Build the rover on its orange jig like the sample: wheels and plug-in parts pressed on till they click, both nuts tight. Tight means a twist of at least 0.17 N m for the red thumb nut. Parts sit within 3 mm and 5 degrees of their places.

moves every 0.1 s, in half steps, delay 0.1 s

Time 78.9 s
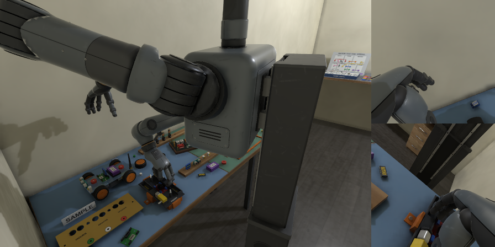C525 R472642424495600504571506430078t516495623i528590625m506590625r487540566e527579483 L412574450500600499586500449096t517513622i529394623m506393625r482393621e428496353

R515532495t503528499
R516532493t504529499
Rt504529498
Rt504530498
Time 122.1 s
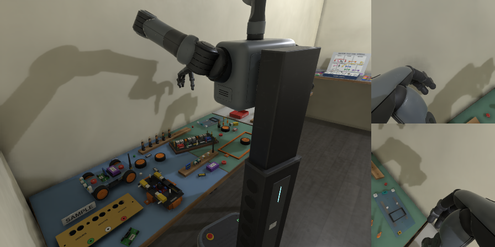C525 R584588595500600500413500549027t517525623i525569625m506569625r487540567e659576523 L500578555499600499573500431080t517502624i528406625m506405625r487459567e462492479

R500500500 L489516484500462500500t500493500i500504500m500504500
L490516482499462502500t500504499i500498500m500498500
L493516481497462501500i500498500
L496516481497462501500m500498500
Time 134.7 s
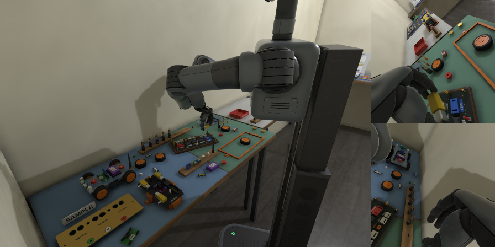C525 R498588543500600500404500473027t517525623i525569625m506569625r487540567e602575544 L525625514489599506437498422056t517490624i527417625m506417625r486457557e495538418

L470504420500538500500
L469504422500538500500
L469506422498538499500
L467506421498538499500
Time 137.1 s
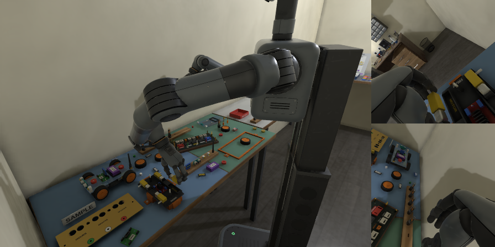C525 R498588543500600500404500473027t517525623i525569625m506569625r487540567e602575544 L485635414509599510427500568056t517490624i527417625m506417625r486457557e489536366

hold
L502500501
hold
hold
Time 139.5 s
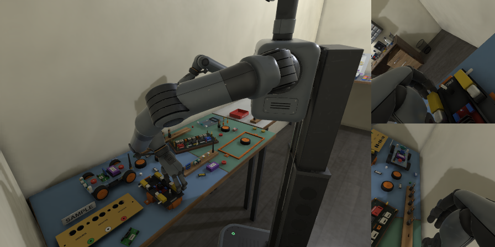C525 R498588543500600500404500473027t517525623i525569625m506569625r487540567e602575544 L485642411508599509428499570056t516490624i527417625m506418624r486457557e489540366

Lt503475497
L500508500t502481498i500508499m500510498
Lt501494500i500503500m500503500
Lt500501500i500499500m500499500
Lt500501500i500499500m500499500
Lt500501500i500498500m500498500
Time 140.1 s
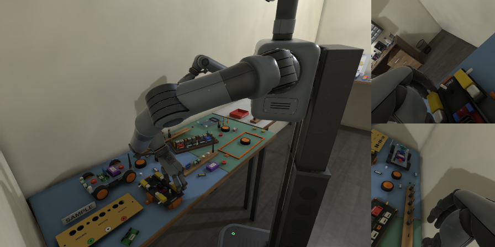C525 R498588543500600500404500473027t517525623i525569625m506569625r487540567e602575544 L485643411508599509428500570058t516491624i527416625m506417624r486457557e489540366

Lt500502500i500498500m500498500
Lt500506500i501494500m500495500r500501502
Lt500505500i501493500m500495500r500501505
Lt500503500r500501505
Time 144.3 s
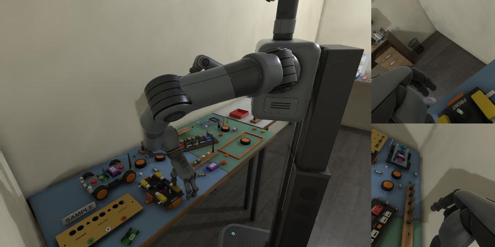C525 R499589544500600500404500473062t517493623i528598626m506544575r487540567e603575544 L494641403495600504430493571071t516498623i528410625m506410624r487459566e490534360

R543550548500492500500t500511493i499493498 L498490503t501475498
R555558560500490500500t500511487i499492493 L500486500t502487499
R560564566500490500500t500504493i499489487 L499480502t501508501
R562566567500490500500t500504494i500494492 L506476499t500521502
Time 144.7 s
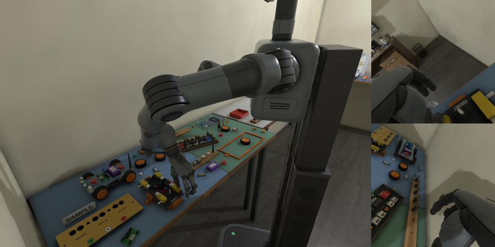C525 R509600554500600500406500467037t517511614i527585621m506544575r487540567e612576541 L493638403500600500430499571046t517472622i528410625m506410624r487459566e490534361

R559566568500490500500t500502496i500497493 L522472495t500521501
R558566566501490498500t500505499i500497500m500500499r500500499 L541462488t500514500
R557566564501490498500t500500499i500500499r500499500 L558448482t500507499
R558566562500490500500t500503499i500497499r500500499 L567442480
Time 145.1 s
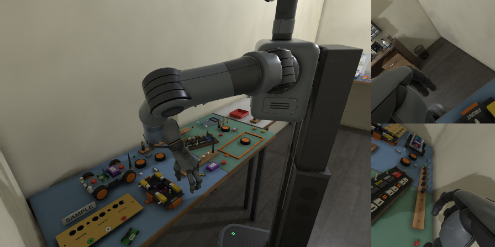C525 R522614569500600500408500460030t517514610i527579613m506544575r487540566e619576538 L499631402500600500430500571068t517494624i528410625m506410624r487459566e490529358

R559568565500490500500t501511497i499489496m500500498r500500498 L557452484
R557568564500488500500t500499499i500501499m500500499r500500499 L540466489
R554568564500488500500i500504499m500500501r500500501 L518484494
R552570563501490498500
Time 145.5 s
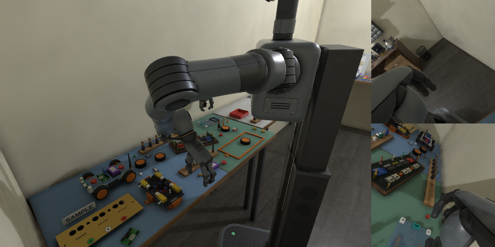C525 R534628583500600499412499452025t517518609i527575611m506544573r487540565e620575538 L510621399500600500430500571070t516496623i528410625m506410624r487459566e493523351

R552572561501492498500
R547566553500492500500
R534554536502494501500
R521540520503496499500
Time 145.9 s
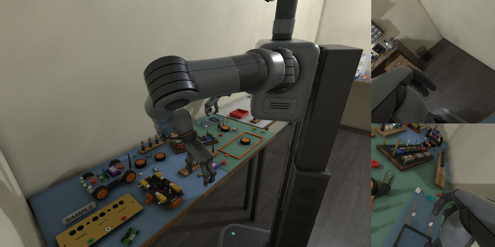C525 R545643595500600499415499447031t517514609i527579611m506544575r487540566e614575541 L510621399500600500430500571070t516496623i528410625m506410624r487459566e494523351

R507522507
hold
hold
hold
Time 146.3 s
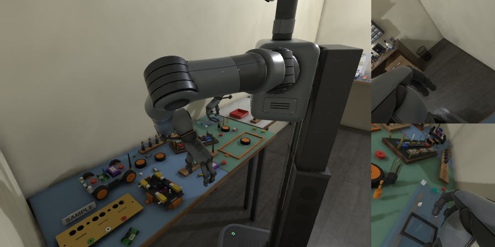C525 R547647597500600500416500446031t517514609i527579611m506544575r487540566e611575542 L510621399500600500430500571070t516496623i528410625m506410624r487459566e494523351

R508512495
R512522491501500498500
R510526492
R503522495
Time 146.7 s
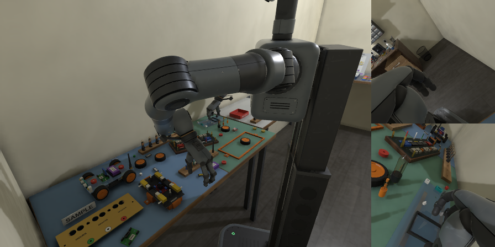C525 R548650596501600501416501446031t517514609i527579611m506544575r487540566e612576541 L510621399500600500430500571070t516496623i528410625m506410624r487459566e494523351

R501514498
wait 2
Ri500501501
Rt500503499i500498499
Rt500505499i499495499
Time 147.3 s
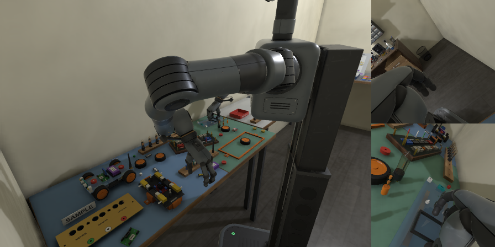C525 R548651596501600501416501446031t517514609i527578610m506544575r487540566e611577541 L510621398500600500430500571070t516496623i528410625m506410624r487459566e494523351

hold
Rt500505499i499495500
Rt500504500i499495501
Rt501500500i500499500
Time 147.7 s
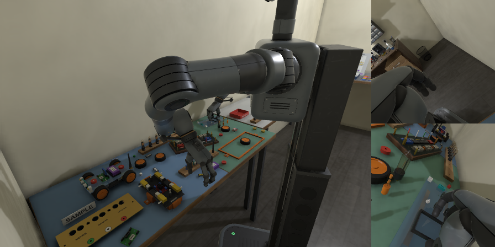C525 R549652596501600501416501446024t517518608i526573609m506544575r487540566e611577541 L510621399500600500430500571070t516496623i528410625m506410624r487459566e494523351

Rt501503499i500497499m500500498r500500499
Rt501507498i500493497m500500497r500500497
Rt500509498i499492497m500500497
Rt500509499i499491498m500500497r500500497
Rm500500497r500500497
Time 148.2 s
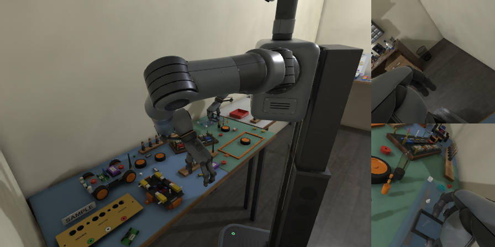C525 R549652596501600501416501446022t517519607i526572608m506544572r487540564e611577540 L510621399500600500430500571070t516496623i528410625m506410624r487459566e494523351

Rm500500497r500500497
Rt501509498m500500497r500500497
R500500500
R500484500500500500500m500500497r500501497
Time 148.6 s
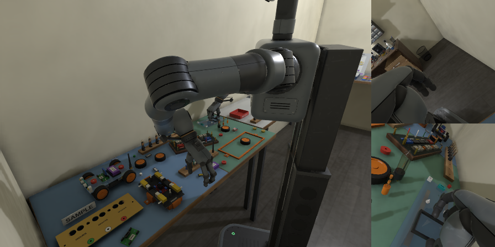C525 R549652596501600501416501446022t517520608i526572608m506544568r487540560e611577540 L510621398500600500430500571070t516496623i528410625m506410624r487459566e494523351

R501464498
R501442494500500500500m500500497
R502430482500502500500t502510498i499490496m500501498r500501499
R501420461500506500500
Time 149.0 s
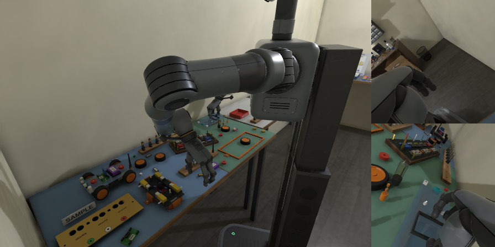C525 R549645595501600501416502446021t516520607i526572609m506544565r487541558e615575540 L510621399500600500430501571070t516496623i528410625m506410624r487459566e494523351

R501420437500510500500
R500432417499512502500
R500448406497512501500
R499464400497512501500
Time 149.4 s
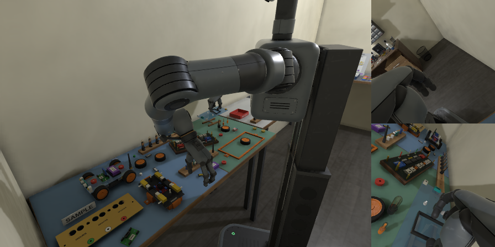C525 R549629582501600501412502452021t516520608i526572609m506545564r487542557e630573534 L510621399500600500430501571070t516496623i528410625m506410624r487459566e493523351

R499480400499514502500
R499496419499512502500
R497506444499506502500
R498506473
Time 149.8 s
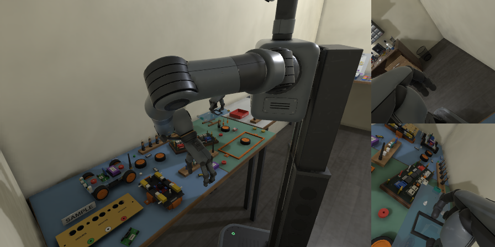C525 R548624562501600501408501461021t516520608i526572609m506545564r487542557e641574522 L510621399500600500430500571070t516496623i528410625m506410624r487459566e493523351

R498504492497500501500
hold
hold
B501500501
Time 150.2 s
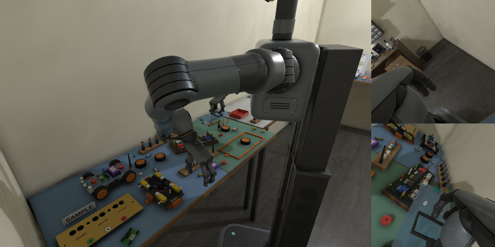C525 R548626559500600500408500461021t516520608i526572609m506545564r487542557e642574520 L510621399500600500430500571070t516496623i528410625m506410624r487459566e494523351

B505500510
R500498500 B513500527
R496500500 B521501546
L494502499 B528502560
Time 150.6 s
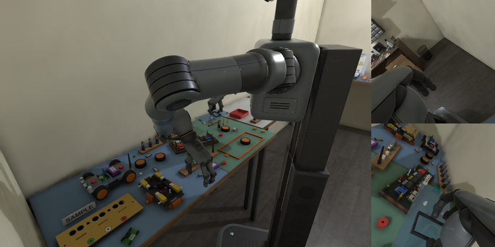C525 R543625558500600499409500459021t516520608i526572609m506545564r487542557e637574522 L509621397500600500428500569070t516496623i528410625m506410624r487459566e494523349

B531502564
R495498497 B530502561
B526501552
B519501538
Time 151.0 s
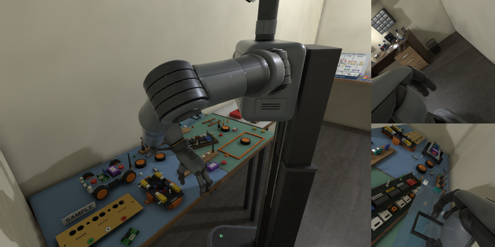C525 R507626548501600499418500443021t516520608i526572609m506545564r487542557e607574531 L503621384501600500416501555070t516496623i528410625m506410624r487459566e498523334

R508498503 L506498501 B510500519
hold
R507498504
L503498502
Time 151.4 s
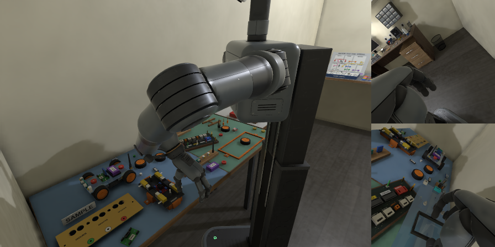C525 R493625543501600500423500437021t516520608i526572609m506545564r487542557e594574533 L502621378501600500412501548070t516496623i528410625m506410624r487459566e501523328

hold
hold
hold
R501500498 L500500500
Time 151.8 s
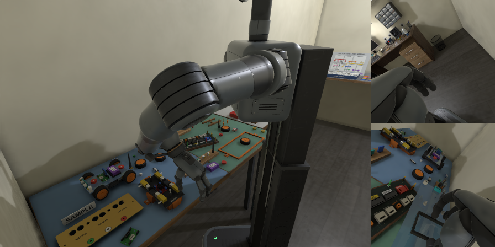C525 R494625543500600500422500437021t516520608i526572609m506545564r487542557e595574533 L503621379500600500413500549070t516496623i528410625m506410624r487459566e500523329

L502500501
hold
hold
R497500486500496500500t503509498r500501499
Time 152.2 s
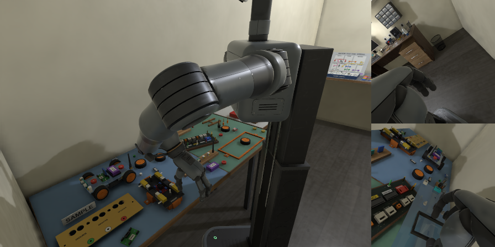C525 R494625543500600500422500437021t516520608i526572609m506545564r487542557e595574533 L503621379500600500413500549070t516496623i528410625m506410624r487459566e500523329

R492500464500488500500
R486498439500478500500
R481498417500470500500
R478500406500466500500
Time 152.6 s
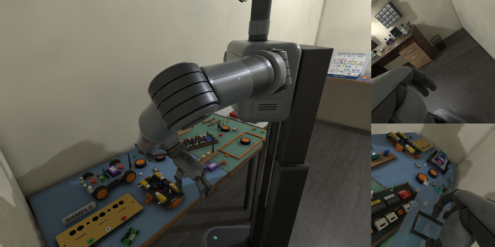C525 R493626536500600500428500430022t517520608i526572609m506545564r486543556e593575533 L503621379500600500413500549070t516496623i528410625m506410624r487459566e500523329

R476500403499464502500
R477500401499464502500
R478500399500464500500
R480500400500464500500
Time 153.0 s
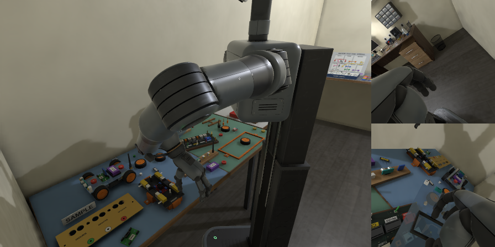C525 R488626515500600500449500414022t517520608i526572609m506545564r486543556e585576537 L503621379500600500413500549070t516496623i528410625m506410624r487459566e500523329

R477500401499464502500e437522503
R477502401497464501500e431526497
R478502399497466501500e424524493
R479502402500466500500e420524488
